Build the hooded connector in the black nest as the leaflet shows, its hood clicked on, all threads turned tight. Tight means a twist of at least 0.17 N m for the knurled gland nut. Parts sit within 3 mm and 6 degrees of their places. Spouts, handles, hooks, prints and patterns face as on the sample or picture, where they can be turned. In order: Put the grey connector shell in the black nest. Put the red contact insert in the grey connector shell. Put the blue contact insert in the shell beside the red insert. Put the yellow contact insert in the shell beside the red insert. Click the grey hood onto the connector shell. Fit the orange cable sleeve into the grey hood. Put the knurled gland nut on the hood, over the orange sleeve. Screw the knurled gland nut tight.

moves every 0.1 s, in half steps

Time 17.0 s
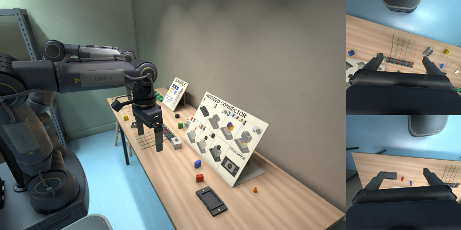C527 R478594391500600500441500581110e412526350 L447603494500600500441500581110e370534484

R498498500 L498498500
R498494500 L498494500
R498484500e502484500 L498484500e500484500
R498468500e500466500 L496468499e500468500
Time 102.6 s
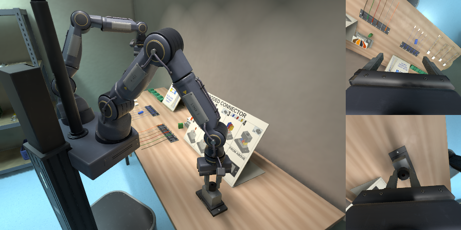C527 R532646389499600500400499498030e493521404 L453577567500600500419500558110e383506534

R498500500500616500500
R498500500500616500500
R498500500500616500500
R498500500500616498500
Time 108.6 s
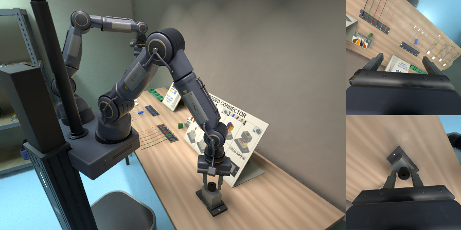C527 R532646389500600500400500508040e494521404 L453577567500600500419500558110e383507534

R496498499500390500500
R498500500502392500481
R498500500502412500500
R498498500500440498500
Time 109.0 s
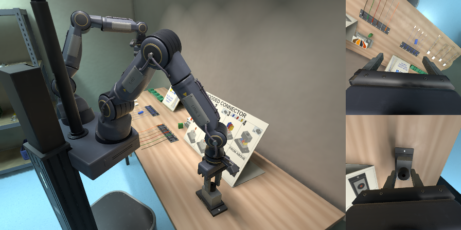C527 R532646389499600500422500438040e491522399 L453577567500600500419500558110e383507534

R496498501500468498500
R496498499
hold
hold
hold
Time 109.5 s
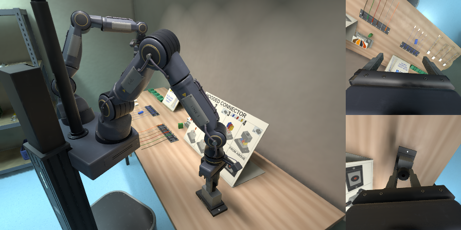C527 R532646389500600500432500427031e490522398 L453577567500600500419500558110e383507534

hold
R498498500500524502500
R498498500500554502500
R498498500498582500500
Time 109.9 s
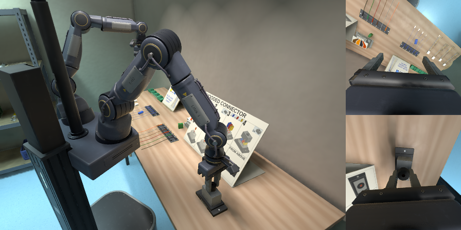C527 R532646389499600500414500448031e491522399 L453577567500600500419500558110e383507534

R496498499498602500500
R498498500500612500500
R498498500500616500500
R498498500500614500500
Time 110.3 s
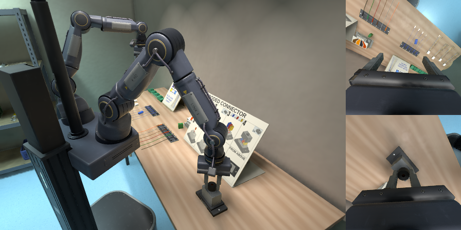C527 R531646389499600500404499528031e494521405 L453577567500600500419500558110e383507534

R500498500500616500500
R500498500500616500500
R500498500498616500500
R498500500498614498500
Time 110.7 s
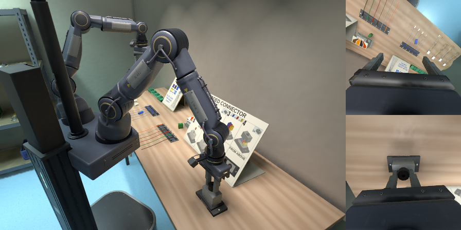C527 R531646389499600500458500591031e497521411 L453577567500600500419500558110e383507534

R498500500500614498500
R500500498500614498500
R500498498500614500500
R500500498498616500500
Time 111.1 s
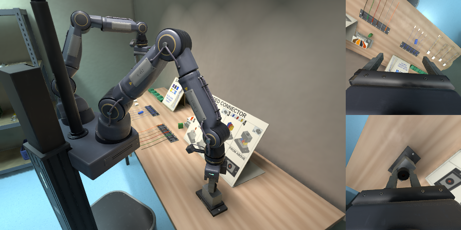C527 R531646389499600501541500591031e500522416 L453577567500600500419500558110e383507534

R500500498498616498500
R498500498498614498500
R499500496498614498500
R499500496498616500500
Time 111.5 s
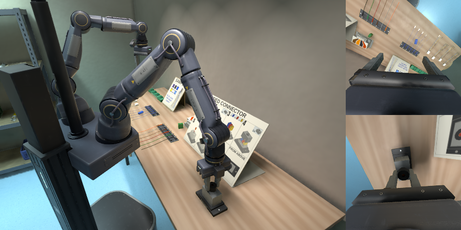C527 R532647389499600501596500528031e503523423 L453577567500600500419500558110e383507534

R499500496498614500500
R499500496498614500500
R497500496496616499500e521518543
R497500496496614499500
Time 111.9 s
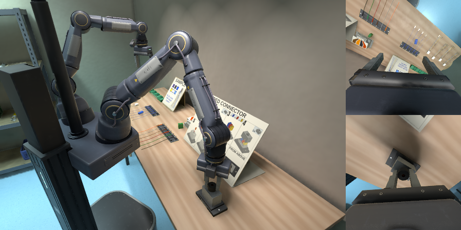C527 R532647390500600501584501446031e507526430 L453577567500600500419500558110e383507534

R497500496498614500500
R497500496498614500500
R497498496498616500500
R496498497498614502500
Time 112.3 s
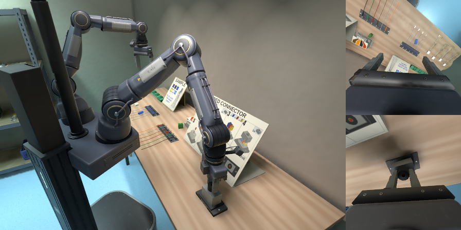C527 R532647389500600501515501401031e511530437 L453577567500600500419500558110e383506534

R496500497498614502500
R496500497498616500500
R496498499498612500500
R496498499498592500500
